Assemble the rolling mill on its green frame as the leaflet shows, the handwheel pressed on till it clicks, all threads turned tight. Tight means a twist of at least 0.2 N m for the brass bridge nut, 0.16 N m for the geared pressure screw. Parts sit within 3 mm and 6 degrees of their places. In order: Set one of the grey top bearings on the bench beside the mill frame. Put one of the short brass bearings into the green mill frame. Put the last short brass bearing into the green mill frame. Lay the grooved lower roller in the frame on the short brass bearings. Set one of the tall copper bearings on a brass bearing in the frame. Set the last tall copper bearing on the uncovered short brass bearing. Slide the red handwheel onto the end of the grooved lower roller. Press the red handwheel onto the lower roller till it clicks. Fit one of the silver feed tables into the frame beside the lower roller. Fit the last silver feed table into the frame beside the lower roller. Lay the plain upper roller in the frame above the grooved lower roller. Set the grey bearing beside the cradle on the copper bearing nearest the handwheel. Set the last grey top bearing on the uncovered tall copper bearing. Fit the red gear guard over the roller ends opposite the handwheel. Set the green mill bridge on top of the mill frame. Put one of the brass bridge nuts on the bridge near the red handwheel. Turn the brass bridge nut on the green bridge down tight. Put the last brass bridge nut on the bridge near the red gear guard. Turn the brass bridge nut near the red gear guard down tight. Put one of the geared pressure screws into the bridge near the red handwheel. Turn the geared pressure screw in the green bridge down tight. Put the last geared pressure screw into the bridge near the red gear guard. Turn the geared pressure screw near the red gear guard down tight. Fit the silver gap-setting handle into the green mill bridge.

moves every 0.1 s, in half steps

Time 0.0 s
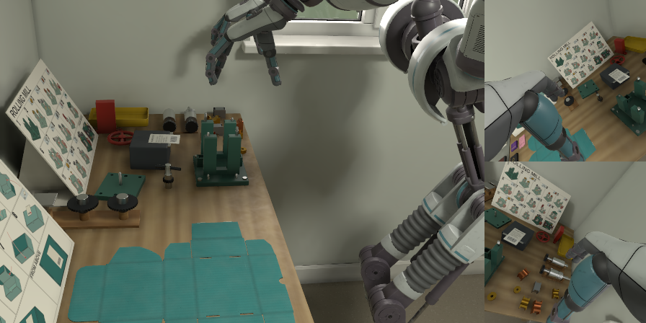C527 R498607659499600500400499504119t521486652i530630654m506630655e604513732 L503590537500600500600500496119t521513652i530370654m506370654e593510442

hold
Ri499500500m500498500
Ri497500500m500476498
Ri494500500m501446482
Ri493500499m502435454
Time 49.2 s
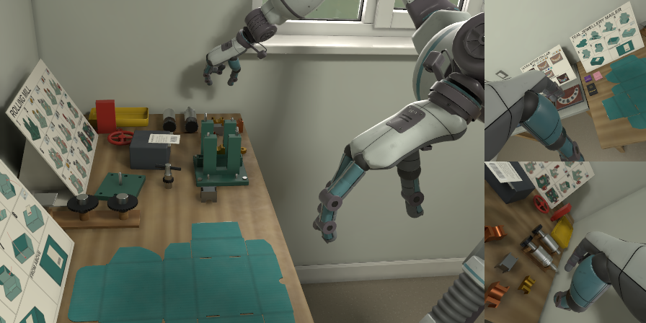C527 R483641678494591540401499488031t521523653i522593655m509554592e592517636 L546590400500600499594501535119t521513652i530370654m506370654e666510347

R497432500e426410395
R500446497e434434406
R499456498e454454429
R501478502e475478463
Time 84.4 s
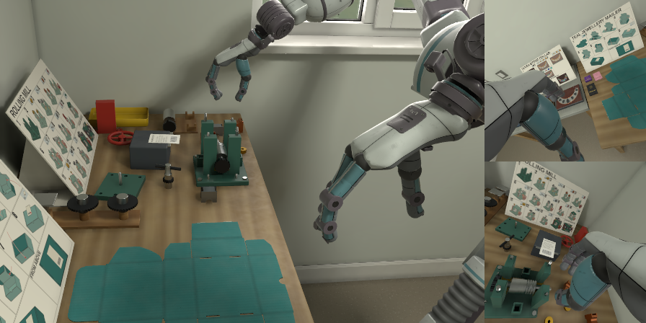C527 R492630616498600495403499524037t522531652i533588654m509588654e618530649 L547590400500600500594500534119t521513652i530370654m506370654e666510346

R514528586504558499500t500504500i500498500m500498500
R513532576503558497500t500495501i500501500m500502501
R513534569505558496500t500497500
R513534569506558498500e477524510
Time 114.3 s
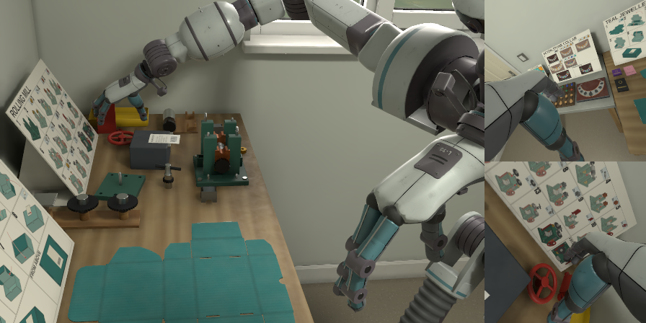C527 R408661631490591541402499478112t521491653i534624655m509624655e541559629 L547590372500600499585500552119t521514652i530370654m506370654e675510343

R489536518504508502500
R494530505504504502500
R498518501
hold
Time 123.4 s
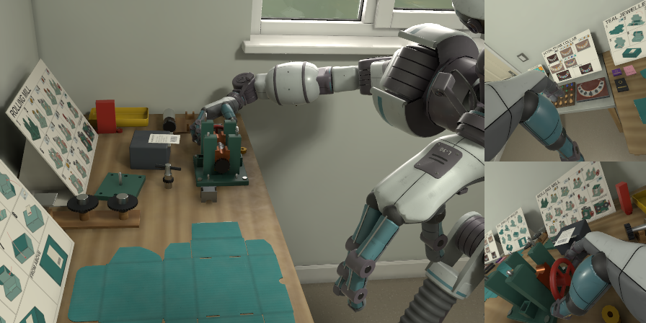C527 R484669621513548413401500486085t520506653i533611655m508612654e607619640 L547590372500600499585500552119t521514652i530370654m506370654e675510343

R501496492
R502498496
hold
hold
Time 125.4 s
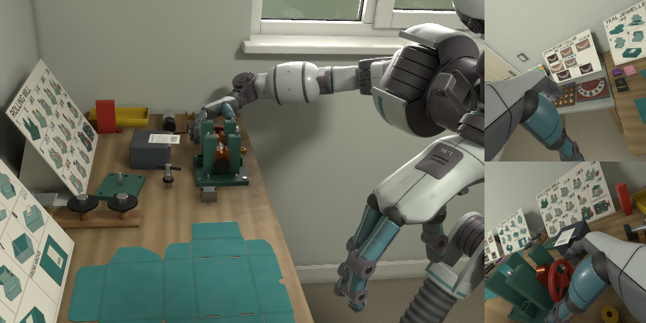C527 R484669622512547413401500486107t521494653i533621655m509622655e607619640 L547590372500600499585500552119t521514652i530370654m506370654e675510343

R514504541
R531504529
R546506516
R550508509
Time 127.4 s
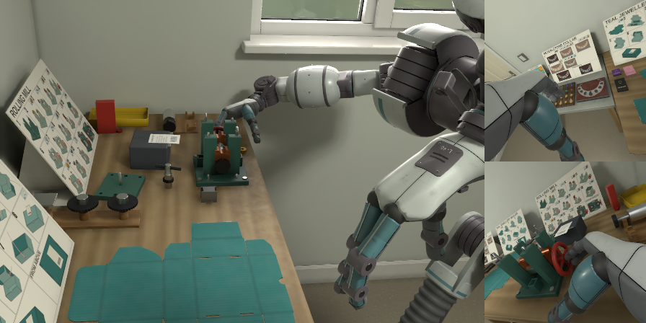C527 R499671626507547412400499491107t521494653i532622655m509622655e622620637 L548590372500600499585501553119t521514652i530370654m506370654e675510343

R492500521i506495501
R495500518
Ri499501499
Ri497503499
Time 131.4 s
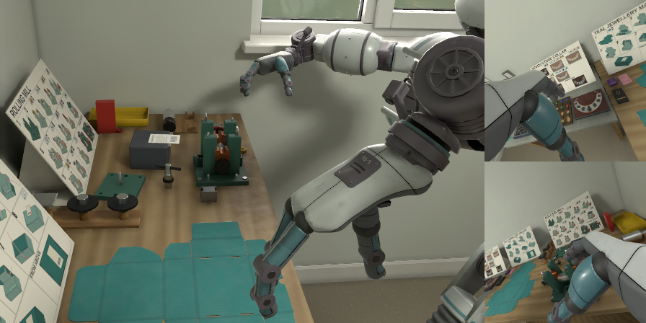C527 R521630627497547412400500503107t521494653i534621655m509622655e646601618 L525590365500600499593501537119t521514652i530370654m506370654e646510315

hold
hold
hold
R497502500
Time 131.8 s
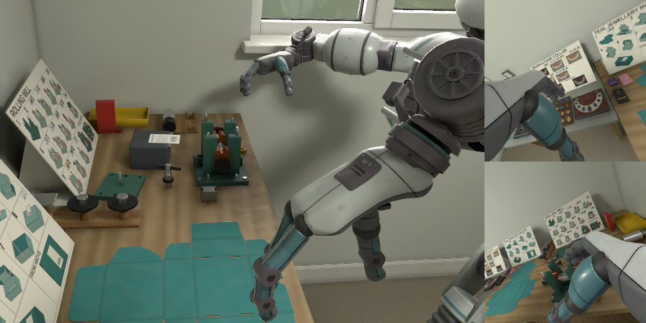C527 R521630626497547412400500503107t521494653i534621655m509622655e646601618 L525590365500600500593500537119t521514652i530370654m506370654e646510315

R488500486502498499500t500504500i500497500m500496500
R476498473503496500500t500507500i500493500m500493500
R464498459506492500500t500510500i500491500m500490500
R452498449507490499500t500510500i500490500m500490500
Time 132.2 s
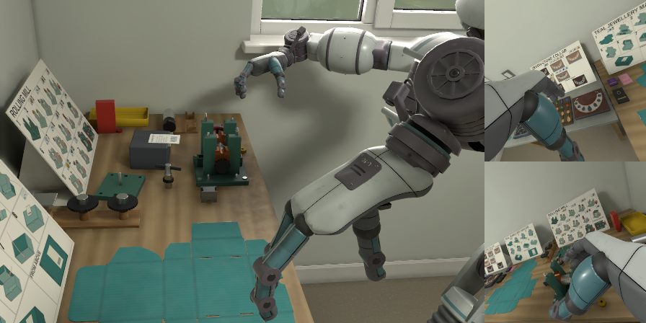C527 R515630620501550413400500499089t521503653i534612655m509613655e643600619 L525590365500600499593500537119t521514652i530370654m506370654e646510315

R443498438508488501500t500510500i500490500m500490500
R435498429511484501500t500502500i500499500m500499500
R425498417517480501500t500512500i499495500m500494499
R417496408521474503500t500501500i500498500m500497500
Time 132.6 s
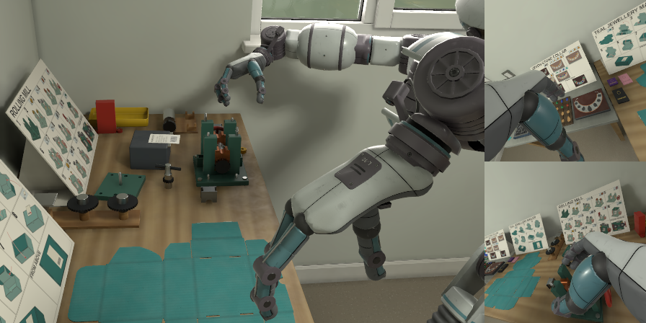C527 R501630603513559420401501485071t521514654i533605655m509605654e631597623 L525590365500600499593501537119t521514652i530370654m506370654e646510315

R414496402524466506500t500502500i500496500m500495500
R413494401528460507500t500506500i500497500m500496500
R417494405529458509500t501519498i499491499m500492499
R422494408530456513500t500499500i500499500m501500500
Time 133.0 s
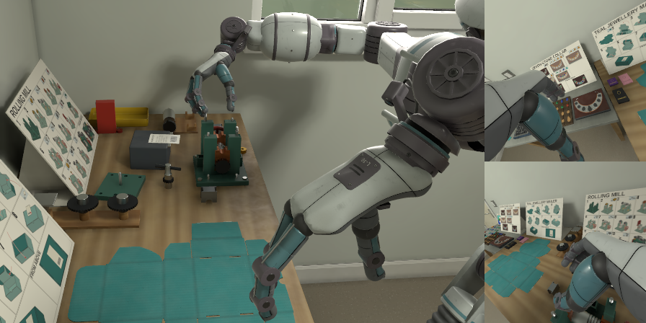C527 R483629583531575441410502455053t522524653i533598654m509598654e605590628 L525590365500600499593500537119t521514652i530370654m506370654e646510315

R426494413529454517500e374486496
R432496416528454520500
R434494419527454522500
R439494421525454523500
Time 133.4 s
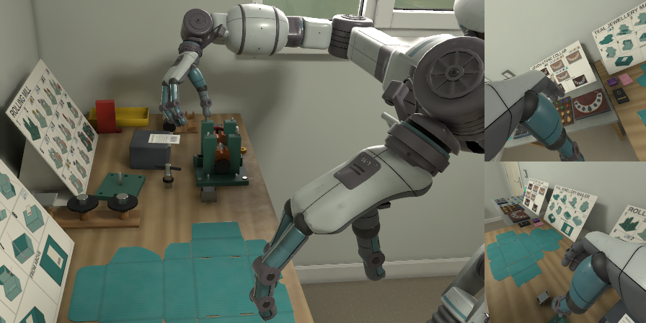C527 R468629566534589470431502427068t521514654i533602655m510602654e578587626 L525590365500600499593500537119t521514652i530370654m506370654e646511315

R440498422522454526500
R440498422521452527500
R437496419518452530500
R436498415515454532500
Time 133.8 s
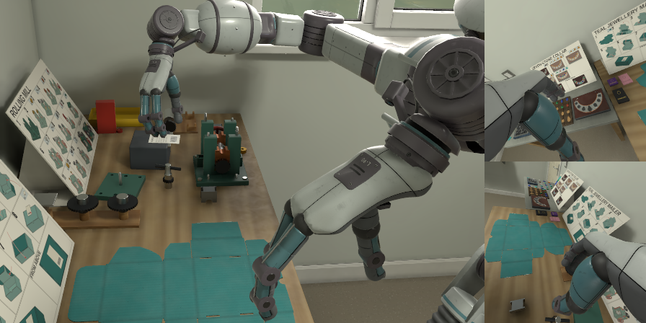C527 R454629550520598495461503408068t521514654i533602655m510602654e555583619 L525590365500600499593500537119t521514652i530370654m506370654e646511315

R432500413512454532500e412482457
R426502413509456532500e409482454
R418508415507460529500e413482449
R412520421505464527500
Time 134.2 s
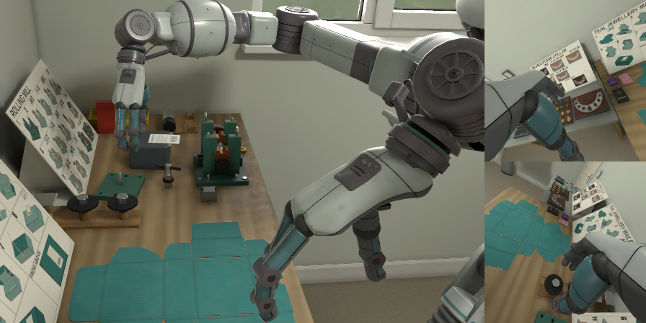C527 R436630532498600505492505400068t521514654i533602655m510602654e535580609 L525590365500600499593500537119t521514652i530370654m506370654e646510315

R405526431503470524500
R403540444499476520500
R402550461499480517500e428504436
R404558478499484514500e432510435
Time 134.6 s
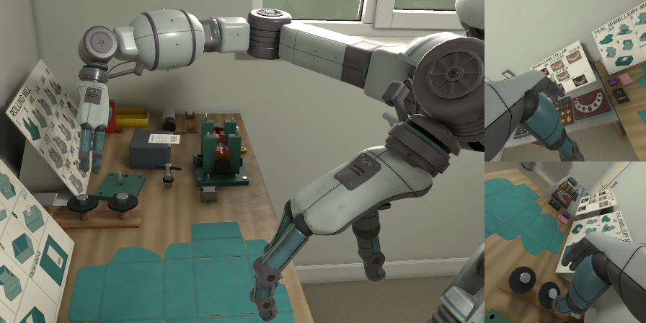C527 R413639520484599503510505401068t521514654i533602655m510602654e517580594 L525590365500600499593500537119t521514652i530370654m506370654e646510315

R414554487498490510500e442516440
R425554491500496506500e449518441
R441548493e458516449
R454542496
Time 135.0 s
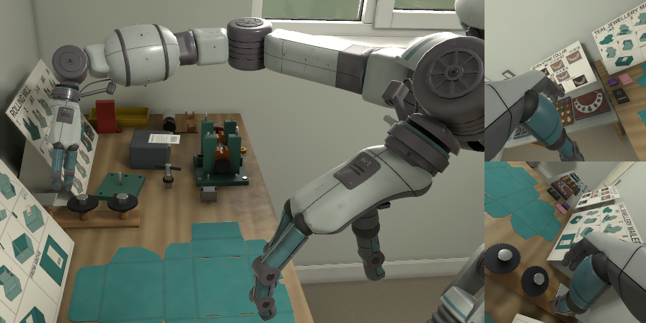C527 R398650518481598502514505401068t521514654i533602655m510602654e505583581 L525590365500600499593501537119t521514652i530370654m506370654e646510315

R466534498
R475524498
R487514501
hold
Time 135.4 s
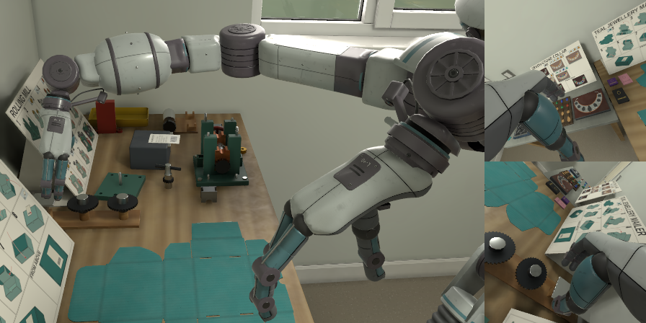C527 R394655517481598502513505401068t521514654i533602655m510602654e501586575 L525590365500600499593500537119t521514652i530370654m506370654e646510315

hold
hold
R487508498
R472516495
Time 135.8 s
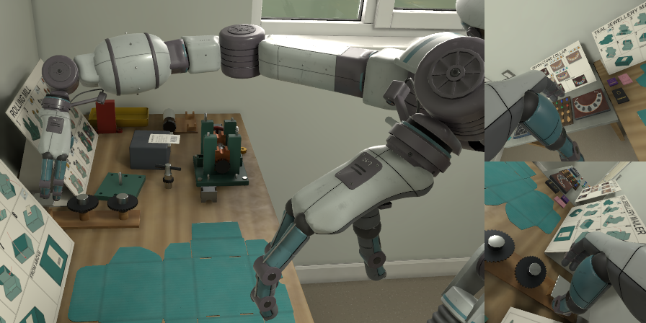C527 R392655517480598502513505401068t521514654i533602655m510602654e500587574 L525590365500600499593501537119t521514652i530370654m506370654e646510315

R465524493
R465528493500502500500
R476532494501502502500
R487532498
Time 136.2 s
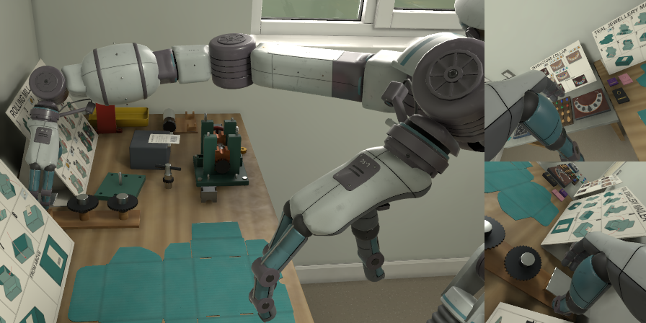C527 R386662516481598503512505401068t521514654i533602655m510602654e495590566 L525590365500600499593500537119t521514652i530370654m506370654e646510315

R496526501e495506491
R498518501
R500510500
hold
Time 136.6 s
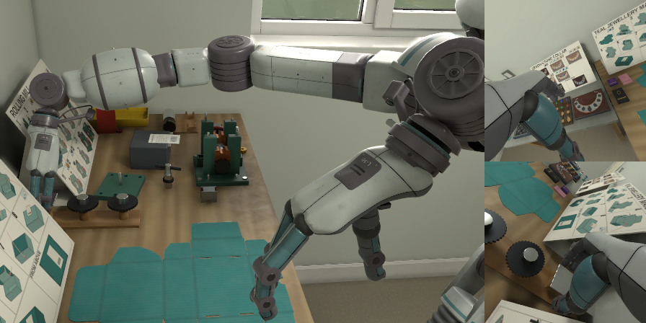C527 R385665516480598503512505401068t521514654i533602655m510602654e495592564 L525590365500600499593500537119t521514652i530370654m506370654e646510315

hold
Rt500501500i500498500m500498500
Rt500504500i500495500m500495500
hold
Rt500504500i500495500m500495500
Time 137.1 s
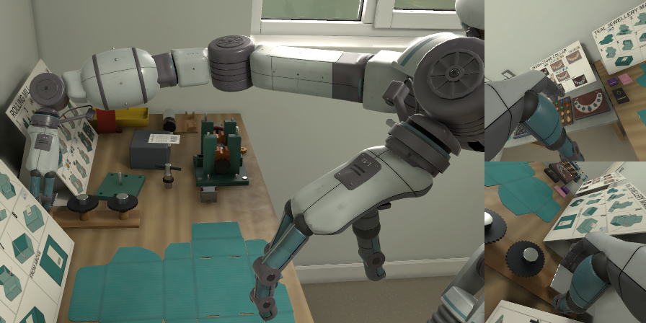C527 R385665516480598503512506401060t521517654i533597655m510597654e495592564 L525590365500600499593500537119t521514652i530370654m506370654e646510315

Rt500504500i500495500m500495500
Rt500504500i500494500m500495500
Rt500504500i500494500m500495500
Rt500500499i500494500m500495500
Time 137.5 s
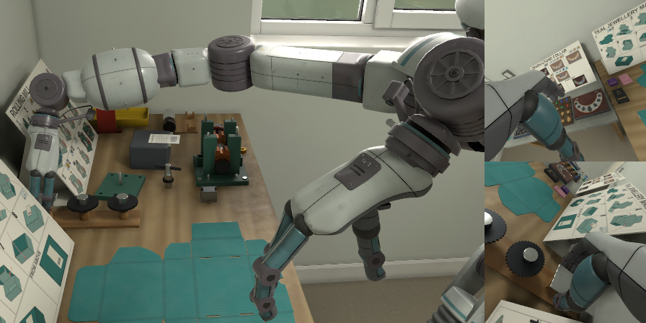C527 R385665516480598503512506401051t522520654i533591655m509592654e495592564 L525590365500600500593500537119t521514652i530370654m506370654e646510315

Rt500503499i500498499m499499499
Rt501512499i500496499m499497499
Rt501520497i499494498m499494498
Rt501520497i499492498m500493498
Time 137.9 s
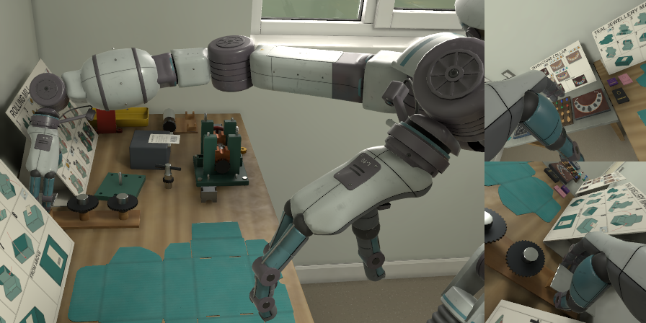C527 R385665516480598503512506401049t522522653i533590654m509591654e495592564 L525590365500600499593500537119t521514652i530370654m506370654e646510315

Rt501520497i499489498m500491498
Rt501519497m500490498
hold
hold
R500480500
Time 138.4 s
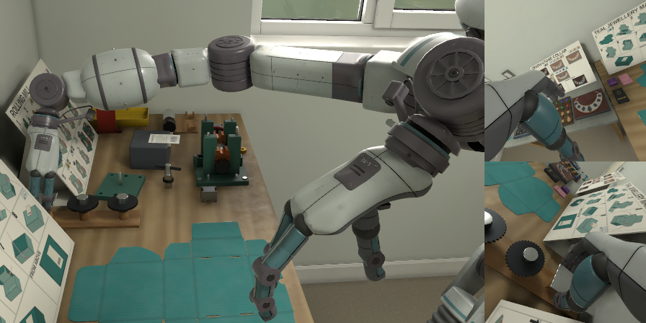C527 R385665516480598503512506401048t521522653i534589654m509591654e495592564 L525590365500600499593500537119t521514652i530370654m506370654e646510315

R500460500
R502440499
R507428499e502466511
R515414502e515458527
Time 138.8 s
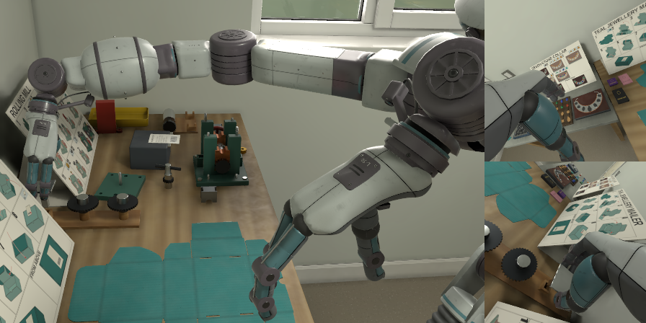C527 R386654516480598503512506401048t521522653i534589654m509591654e496587566 L525590365500600500593500537119t521514652i530370654m506370654e646510315

R529406506e523458541
R550402509e535460558
R569402514e551464573
R586414528499504498500e565474586
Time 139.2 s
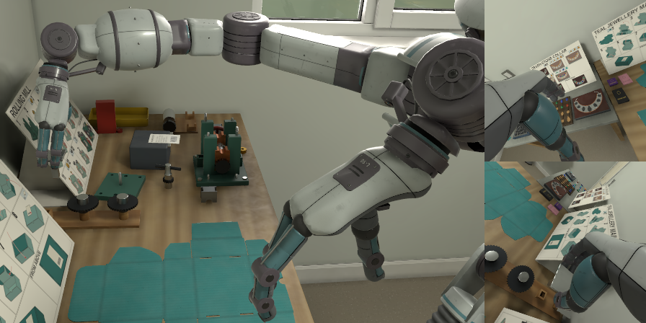C527 R396633518480598503512506401048t521522653i534589654m509591654e504578579 L525590365500600500593500537119t521514652i530370654m506370654e646510314

R598432542499510498500e583484598
R604450555499516498500e593494600
R605466565499522498500e600504596
R603478572497528497500
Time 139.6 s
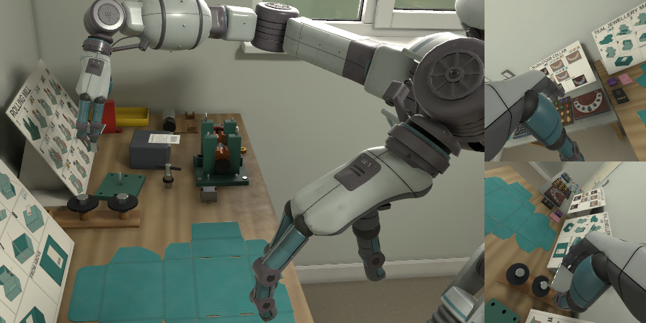C527 R418622529480598506500506400048t521522653i534589654m509591654e524576600 L525590365500600500593500537119t521514652i530370654m506370654e646510314

R601486576497534497500
R601492579499542498500
R601494579500548497500
R597494577499554498500
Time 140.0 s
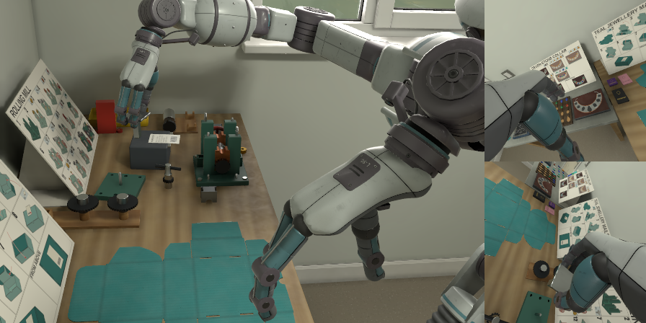C527 R440620546483598511469505405048t521522653i534589654m509591654e551582618 L525590365500600500593500537119t521514652i530370654m506370654e646510314

R594496577500558500500e629536547 Le498500501
R592496574502558499500e622538536
R590496572500558497500e617534527
R592498574499558498500
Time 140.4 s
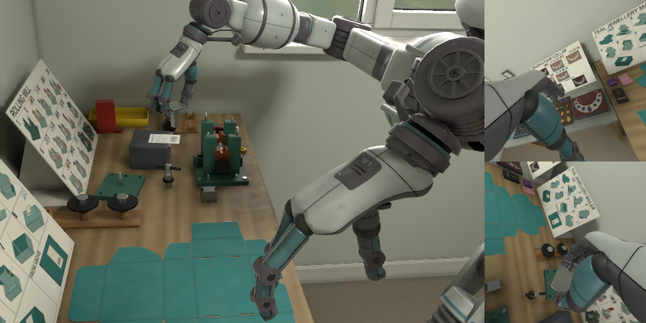C527 R460619563489598517431505427048t521522653i534589654m509591654e579589626 L525590365500600500593500537119t521514652i530370654m506370654e646510314

R594498577500556500500
R596500578502552499500e617520506
R596504578502548499500e616522499
R593518578502540499500e618524492
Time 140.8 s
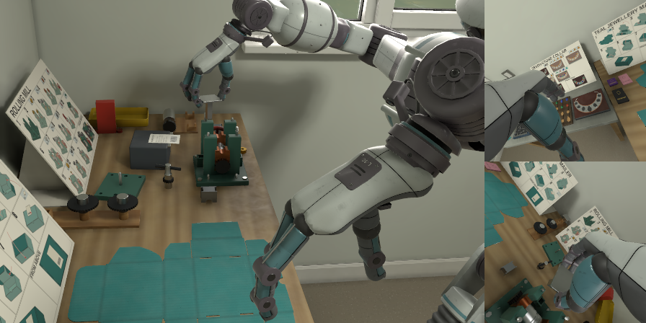C527 R482620580496598520408505461048t521522653i534589654m509591654e606594627 L525590365500600500593500537119t521514652i530370654m506370654e646510314

R590536575502534499500e620524485
R577558563502526499500e605522480
R559576549502520499500e588518479 Le500504500
R535588531502514499500e558514484
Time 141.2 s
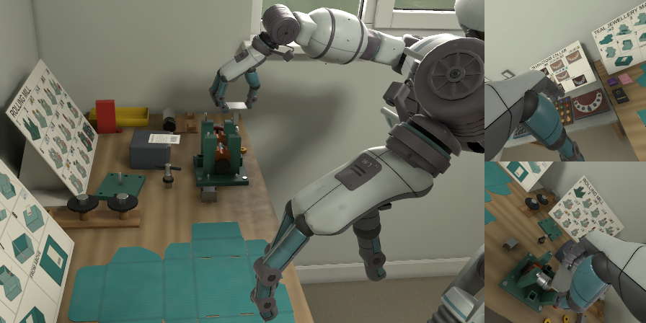C527 R499632595501598521402505481048t521522653i534589654m509591654e630599623 L525590365500600500593500537119t521514652i530370654m506370654e646511314

R513586512502510499500e533512489 Le498492501
R504578502e517510495
R500564500e509512498
R500546500
